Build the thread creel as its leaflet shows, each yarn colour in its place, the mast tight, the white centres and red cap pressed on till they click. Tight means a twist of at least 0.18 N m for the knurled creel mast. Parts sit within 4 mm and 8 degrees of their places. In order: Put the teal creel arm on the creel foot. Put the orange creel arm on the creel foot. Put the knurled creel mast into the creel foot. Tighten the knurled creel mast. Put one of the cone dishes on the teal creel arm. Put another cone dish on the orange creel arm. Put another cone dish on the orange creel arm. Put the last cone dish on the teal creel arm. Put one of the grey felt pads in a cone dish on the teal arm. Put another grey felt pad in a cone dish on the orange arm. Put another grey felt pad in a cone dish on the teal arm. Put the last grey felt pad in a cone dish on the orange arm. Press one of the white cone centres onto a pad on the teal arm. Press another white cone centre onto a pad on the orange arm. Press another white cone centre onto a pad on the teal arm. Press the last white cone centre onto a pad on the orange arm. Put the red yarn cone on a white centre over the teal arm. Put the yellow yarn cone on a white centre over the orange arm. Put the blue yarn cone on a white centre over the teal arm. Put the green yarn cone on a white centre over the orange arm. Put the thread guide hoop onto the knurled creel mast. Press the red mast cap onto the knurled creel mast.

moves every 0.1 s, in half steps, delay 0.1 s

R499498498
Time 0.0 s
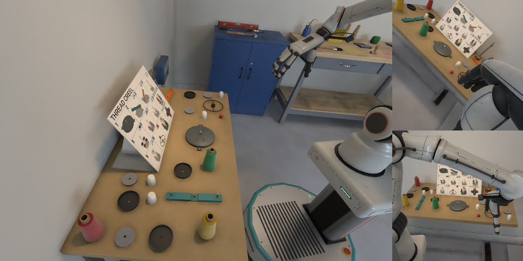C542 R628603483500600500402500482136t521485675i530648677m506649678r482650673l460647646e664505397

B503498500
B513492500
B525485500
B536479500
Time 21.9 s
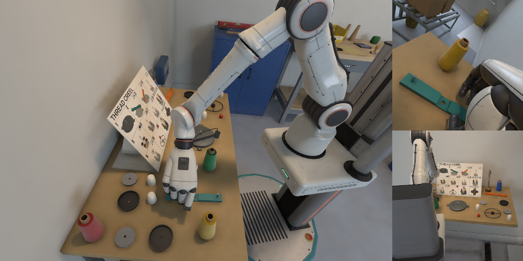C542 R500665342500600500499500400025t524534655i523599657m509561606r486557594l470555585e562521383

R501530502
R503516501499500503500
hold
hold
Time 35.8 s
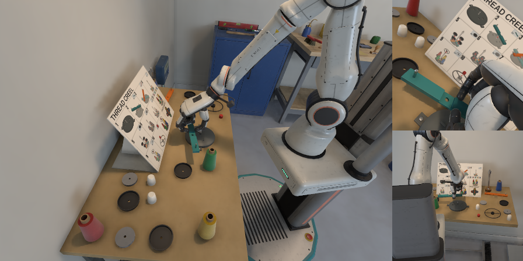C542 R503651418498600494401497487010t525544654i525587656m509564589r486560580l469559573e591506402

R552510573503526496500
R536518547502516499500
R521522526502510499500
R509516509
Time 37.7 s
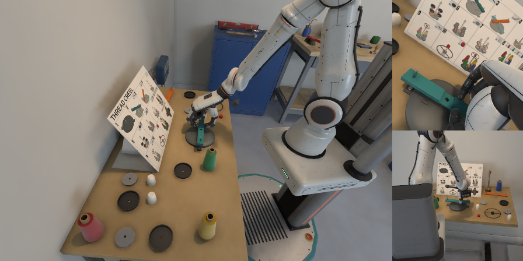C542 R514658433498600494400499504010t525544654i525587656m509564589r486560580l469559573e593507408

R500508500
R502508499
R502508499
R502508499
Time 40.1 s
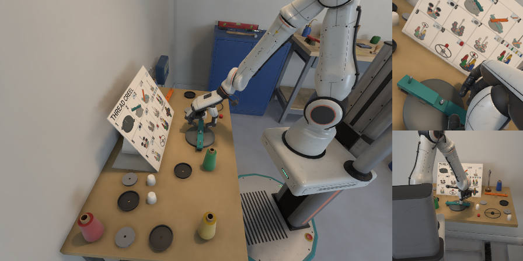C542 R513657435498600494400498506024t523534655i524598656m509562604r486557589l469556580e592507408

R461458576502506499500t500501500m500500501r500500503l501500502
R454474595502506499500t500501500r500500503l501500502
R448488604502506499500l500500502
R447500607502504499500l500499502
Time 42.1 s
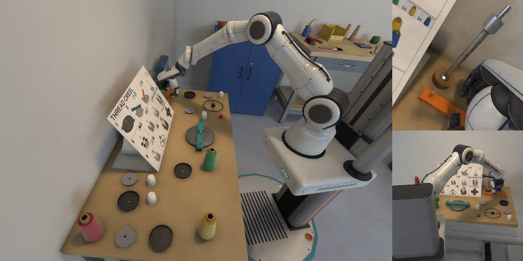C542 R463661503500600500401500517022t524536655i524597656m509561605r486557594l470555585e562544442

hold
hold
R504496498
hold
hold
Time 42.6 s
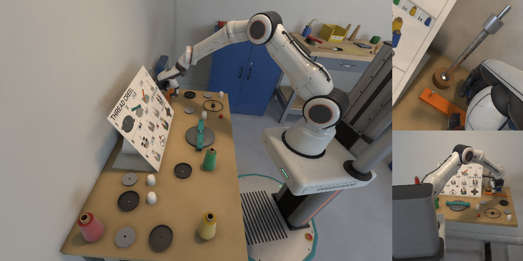C542 R463661503500600500401500517022t524536655i524597656m509561605r486557594l470555585e562544441

hold
R500516496
R501534493500498500500
R502542495
R501534497
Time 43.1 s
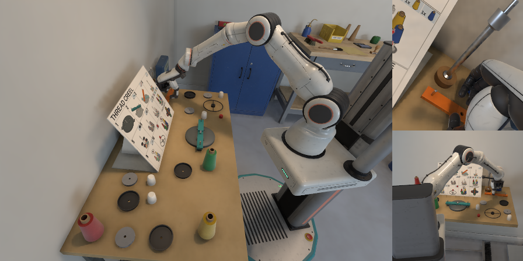C542 R463665502500600499401500516022t524536655i524597656m509561605r486557594l470555585e561546442

R502518499
hold
hold
Rt501505500i501496501
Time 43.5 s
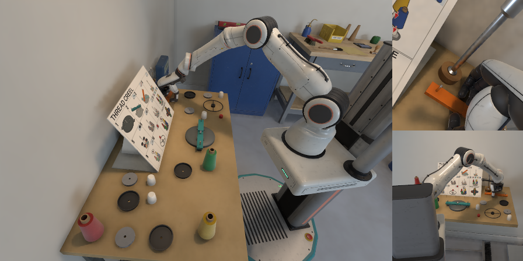C542 R463669502500600499401500516021t524536655i524597656m509561605r486557594l470555585e560548443

hold
Ri500495501
Rt500502500i500495500
Ri500495500
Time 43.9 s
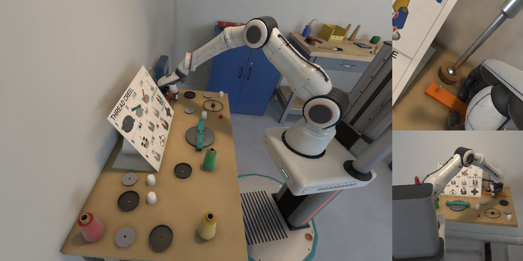C542 R463669502500600500401500516016t524540655i525593656m509561605r486557594l470555585e560548443

Rt500497500i501495500
Ri501495501
Rt500503499i500498499
Rt501511496i501493496m500500497r500500496l501501497
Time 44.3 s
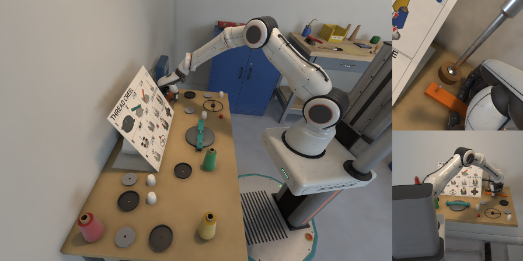C542 R463669502500600500401500516014t524539655i525587656m509561605r486557594l470555585e560548443

Rt501518494i502488493m500500495l501501496
R502490499t502517494i503486493r500500496
R502474499t502517494i503484493m500500495r500500496l501501496
R504454498500502500500m500500496r500500496
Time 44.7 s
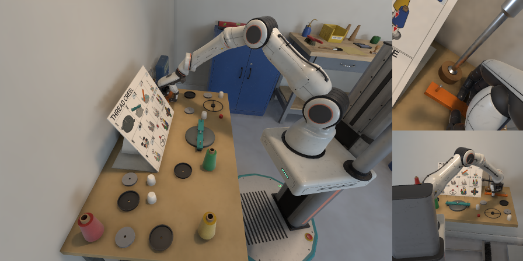C542 R463669502500600499401500516010t525543654i525587655m509561601r486557590l470556581e560548443

R509434496500506500500m500500496r500500496l501501497
R521416488500514500500m500500496r499501496l500501497
R539398479500524500500m500500496r499501496l500501497
R552402473502532499500m500500496r500501496l500501497
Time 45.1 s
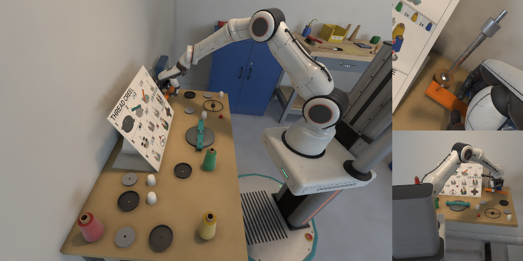C542 R465657501500600499402500521009t525543654i526587656m509562595r486558585l470557577e564539439

R553422468501534497500m500501496r500501497l500501497
R554440464500534496500
R554448464500532496500m500502498r499502498
R550456461500528496500
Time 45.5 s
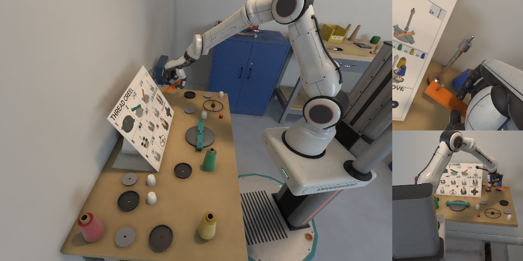C542 R476640495499600500411499545010t525543654i526587656m509562590r486559581l469559573e575521426

R549462455500526496500
R548464453500524496500
R549466444500522496500
R552468431500522496500
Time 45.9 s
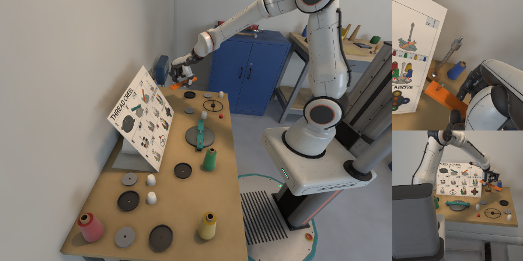C542 R486631486500600500422500563010t525543654i526587656m509564589r486560580l469559573e585511415

R552472422502522495500
R550480414502522495500
R547486407500524496500
R541498403500530496500
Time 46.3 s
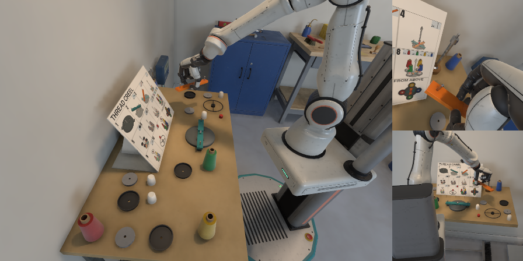C542 R497625470501600501434500575010t525543654i526587656m509564589r486560580l469559573e597504402

R533510402500536496500
R527526403499542494500
R523544399499554494500
R518562398500560496500
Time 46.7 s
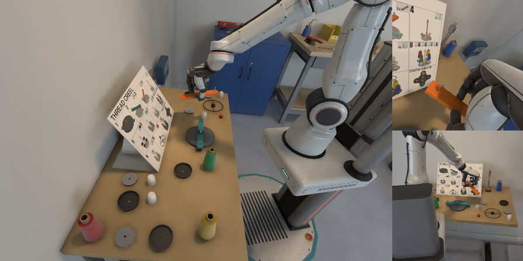C542 R505627449502600501457500590010t525543654i526587656m509564589r486560580l469559573e603502394

R512582408502558495500
R508590428500548496500
R505590454500532496500
R502576477498516496500
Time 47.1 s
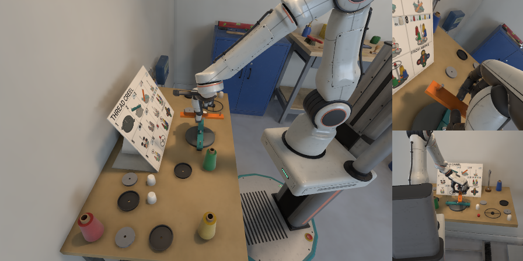C542 R508644429503600502498498600010t525543654i526587656m509564589r486560580l469559573e586507391

R502558490496508497500
R503534496
R502514499499500498500
hold
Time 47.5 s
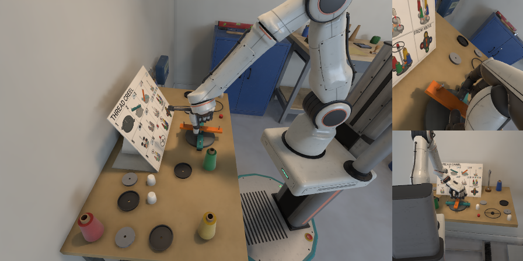C542 R508657426505600501506499600010t525543654i526586656m509564589r486560580l469559573e574513390

hold
hold
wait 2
R501498502
hold
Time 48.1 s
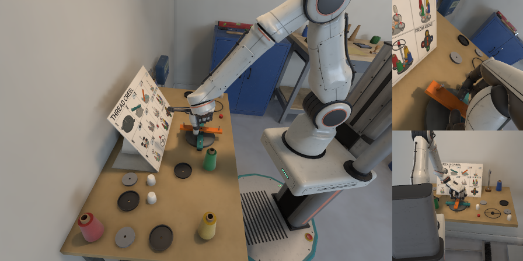C542 R508657426506600501506499600010t525543654i526586656m509564589r486560580l469559573e573513390

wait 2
R502500499
R501504497499498498500
R501508497501496497500
R502508499
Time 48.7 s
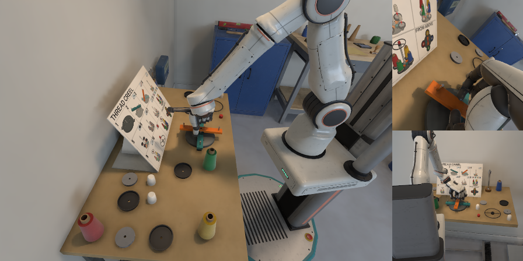C542 R508658426506600501505499600010t525543654i526586656m509564589r486560580l469559573e572513390

R502510499
R502510499
R502508499
R502508499
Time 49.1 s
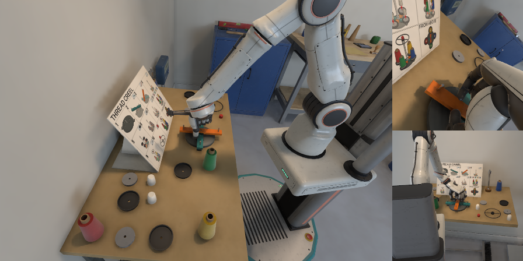C542 R508660426507600502504498600010t525543654i526586656m509564589r486560580l469559573e570514390

R503508501
R501510502
R501508502
hold
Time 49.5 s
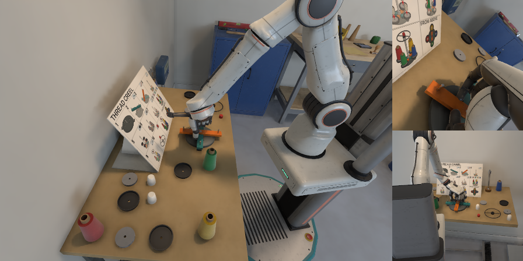C542 R508663426507600501504498600010t525543654i526587656m509564589r486560580l469559573e569516390

R502494499
hold
hold
hold
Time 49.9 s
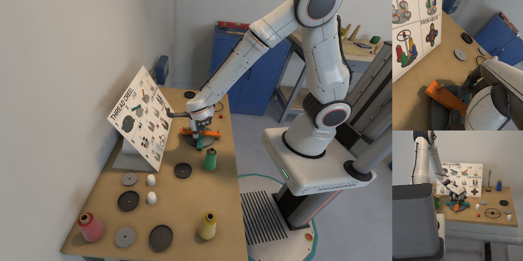C542 R508663426507600501504498600010t525543654i526587656m509564589r486560580l469559573e569516390

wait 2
Rt500509497i501491496
R501500502t500499500i500499500
R501502502i500501500
Rt500499500i500502500
R502498499t500499499i500502499
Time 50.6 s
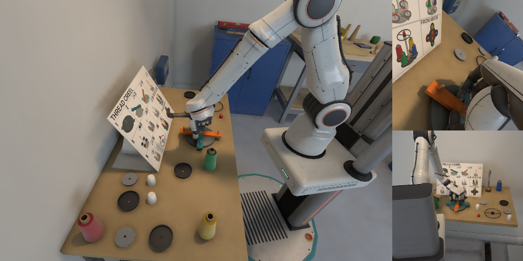C542 R508664426507600501504498600013t525541655i525588657m509564589r486560580l469559573e568516390

R502496499t500497500i500502500
R502494499t499493500i499509500m500499506r500500504l500499502
R502492499t500496500i499507500m500499508r500498505l501497508
R503484501t500498500m500500508r501496506l500499506
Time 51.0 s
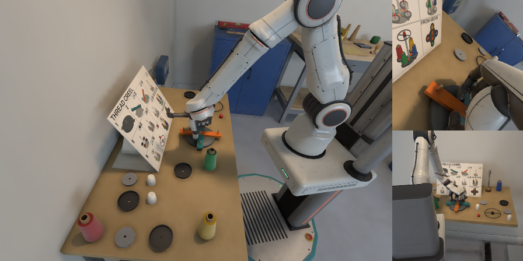C542 R508663426507600502504498600018t524538655i525592657m509563591r486560581l469559573e569516390

R501474502m500500508r500498508l500499503
R496466506498496501500m500499507l500500502
R490462511496490502500m500499506r500501505l501500502
R487468515497486499500r500500503l501500502
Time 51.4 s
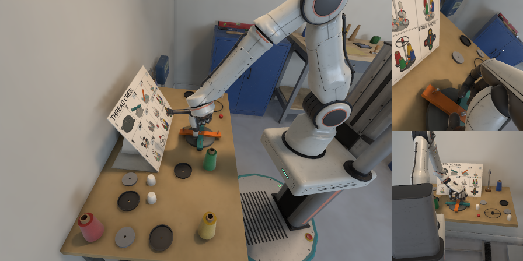C542 R507658426507600501503499600022t524536655i524597656m509562602r486557590l469557579e572513390

R487476515498486501500l500500502
R493488508498492501500l500500502
R500494504r500500501l500500502
hold
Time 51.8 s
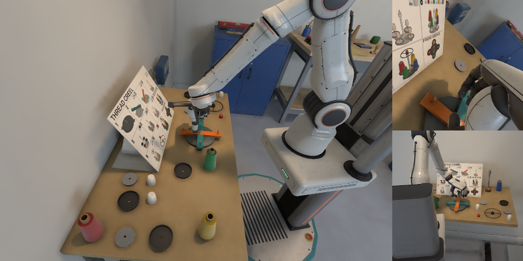C542 R505653429507600500494501600022t524536655i524597656m509562605r486557593l469557582e577511392

Rl501499501
Rl501499501
Rt500497505i499506508m499500506
Rt500484517i501522519m498504529
Rt499465521i502540520m498534559
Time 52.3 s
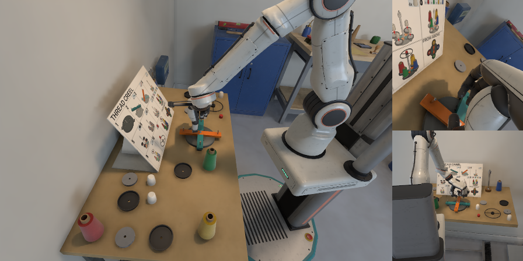C542 R505653429507600500494501600026t524534658i523601662m508561610r486557594l470556584e577511392

Rt501458514i505542510m500567561
Rt499467504i505522502m502578538
Rt498484499i507509499m502552511
Rt497494498i505503499m501524500
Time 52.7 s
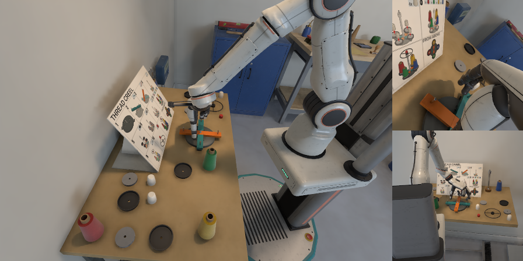C542 R505653429507600500494501600124t524490677i528646677m508625678r486557594l470556584e577511392

Ri503502499
R500496500t499505501i501498501m500497500
R497482504500496500500t500511501i501496499m500489500
R492462511500492500500t500516501i501492499m500488500
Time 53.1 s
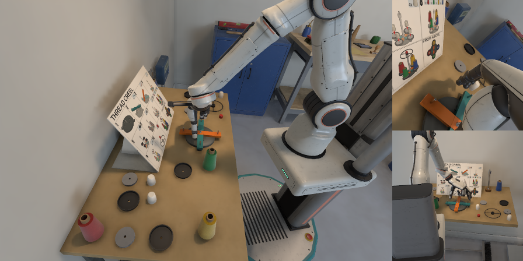C542 R505652429507600500494501600135t521488676i533644679m509646678r486557594l470556584e577511392

R479444525501484502500t500512500i500490499m500488500
R466432540501472502500t500512500i500489500m500488500
R453424555499462503500t500513500i500487500m500488500
R445418566499456503500t500514500i500487500m500488500
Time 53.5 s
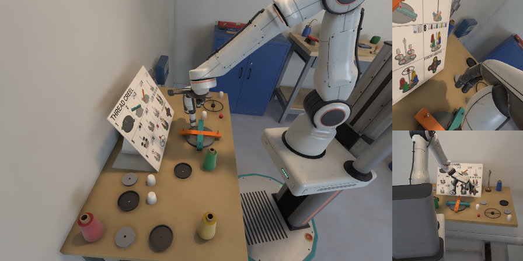C542 R500642434506600501481500598106t521504677i533632678m509631678r486557594l470556584e584508393

R441416572499454503500t500512500i500488500m500488500
R441420572500456504500t500510500i500488500m500488500
R443424571500458504500t500509500i500488500m500488500
R447430569500462504500t500509500i500488500m500488500
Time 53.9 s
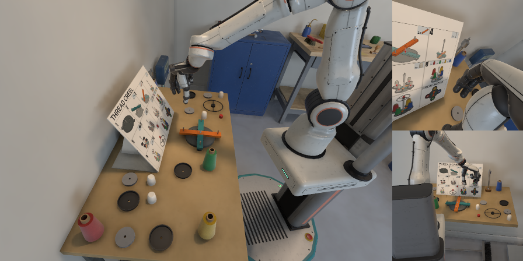C542 R487624449505600501449502586074t521520677i533615678m509615678r486557594l470556584e591506397

R441436572500468504500t500509500i500488500m500488500
R436438575500470504500t500509500i500488500m500488500
R430444577500470504500t500509500i500495500m500495500
R429452578498470505500t500508500i500495500m500495500
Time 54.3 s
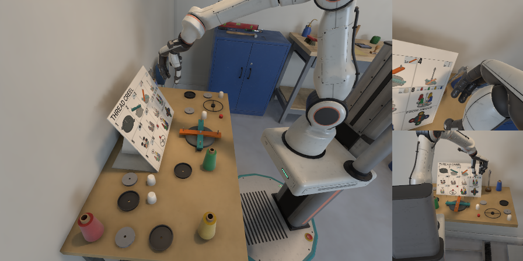C542 R472609467503600501426502567044t521532677i533597678m509598678r486557594l470556584e587508404

R429462575498466505500t500504499m500497499r500500499
R435474568498462505500t500499500i500499500m500499500r500501500
R439484562498460505500t500502500i500499500m500499500
R443494558498460505500t500499500m500501500
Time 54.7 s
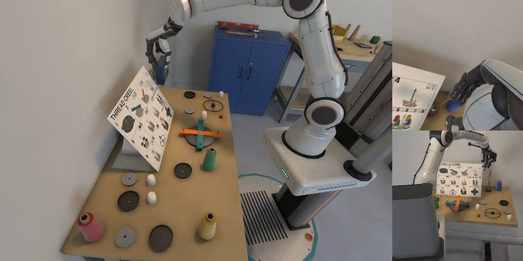C542 R457602483502600500411502545037t521537676i533595678m509595678r486557594l470556584e575516416

R448504553498460505500t500502500m500499500
R459514539497468504500t501508498i500495499m500495499r500500497l500500498
R474524525497480504500t500502500i500499500m500499500r500499500l500500501
R487522510499490503500t500506499i500497499m500498499r500500498l500500499
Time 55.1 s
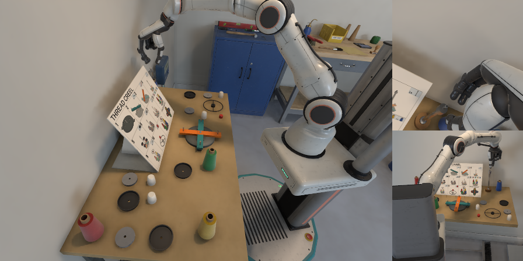C542 R447603494501600500402502519028t522542676i534591678m509592677r486557593l470556583e563532429

Rt499496501i500503500m500502500r500500501l500500501
R501500497499500503500m500501501
Rt500496501
hold
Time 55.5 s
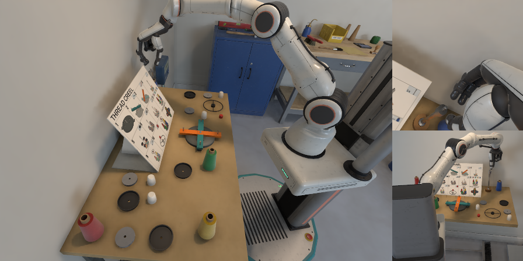C542 R446605495501600499401501516032t521540676i534593677m509593677r486557593l469556584e561535432

R502506495
R501520488501500502500
R501534484
R501538484
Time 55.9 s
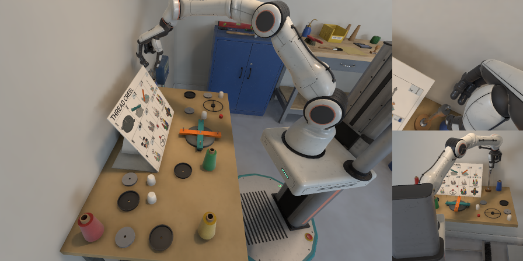C542 R445609493500600499401500516033t521539677i534594678m509594678r486557593l469556584e562535432

R501538488
R501532493
R503520496
R504508498
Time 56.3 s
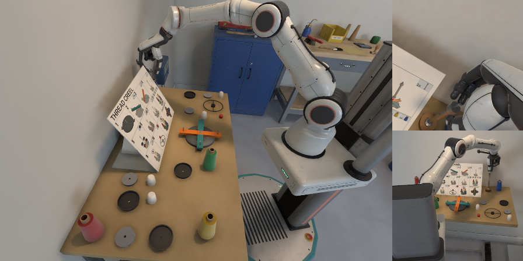C542 R445617492500600499401500516033t521539677i534594678m509594678r486557593l469556584e561535431

hold
R501496497
hold
Rt500506500i500497501m500495500
hold
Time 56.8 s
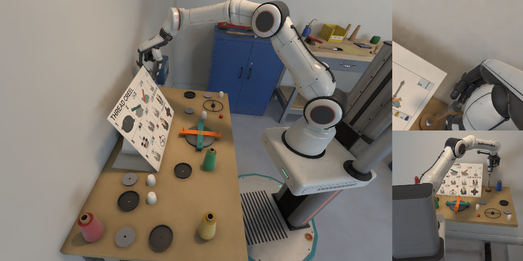C542 R445618492500600499401500516033t521539677i534594678m509593678r486557593l469556584e561535431

Rt500505500i500495500m500494500
R504496498t500504500i500493500m500494500
Rt500504500m500495500
Rt500499500i500494500m500498500
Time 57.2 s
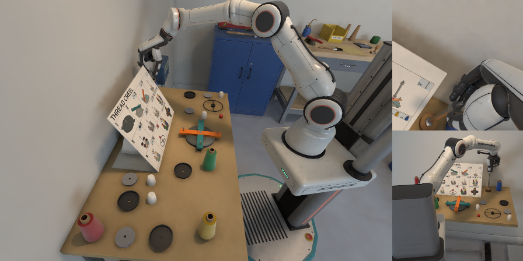C542 R445618492500600499401500516020t522545677i534587678m509586679r486557593l469556584e561535431

Rm500500499
Rt500508498i499496499m500495498r500500499l501500499
Rt501517496i499495498m500493497r500500496l501501496
Rt501514497i499496498m500495498
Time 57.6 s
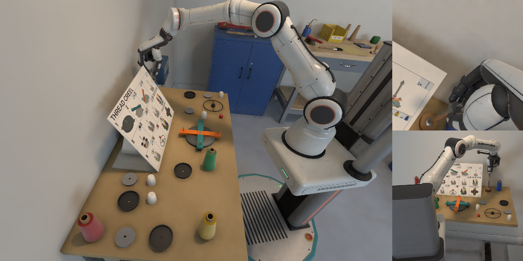C542 R445618492500600499401500516018t521545677i534584679m509584678r486557593l470556584e561535431

R502490499t501513497i499494498m500494498r500500496l501501496
R502476499t501513496m500493497r500500496l501501497
R504460498r500500496l501501497
R507448497t501514496i499493498m499492497r500501496l500501497
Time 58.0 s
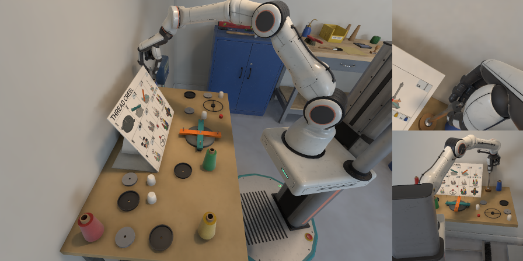C542 R445615492500600499401500516017t521547677i534585678m509585678r486557587l470557578e561535431

R523436492500490500500t501515496r499501496l500501497
R545426483500476500500t502517495i498492497m499491496r499501496l500501497
R571422473500462500500t502519494i498491497m500490496r499501496l500501497
R594432460499450498500l500501497
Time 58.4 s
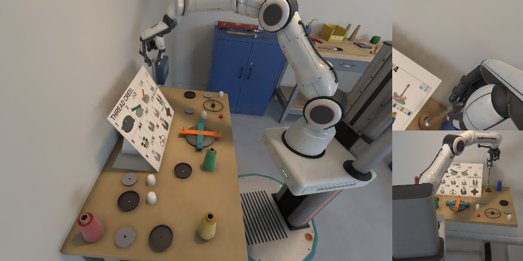C542 R451601489499600500400499504016t522547677i534585678m508584678r486558582l469559574e566529429

R602446445499444498500m500491496r500502498
R600462431496444497500
R596474417496446495500
R590484409496446495500r499502499
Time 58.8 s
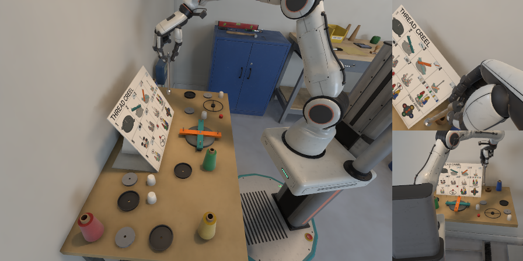C542 R472591477498600501407499464016t522547676i534585678m509584678r486560580l469560572e578518424

R585494400496446495500
R582502397496446495500
R577510397496444495500
R577518397497442495500
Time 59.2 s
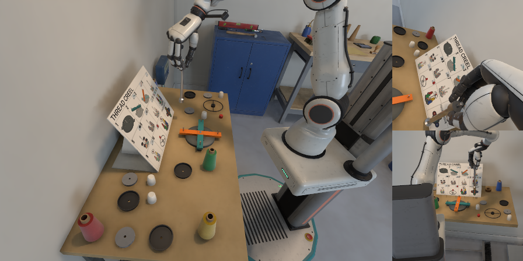C542 R488590458498600501425499434016t522547676i534585678m509584678r485561579l469560572e588510415

R575526401497442495500
R575532401495440494500
R567538413495446494500
R557542429496456495500
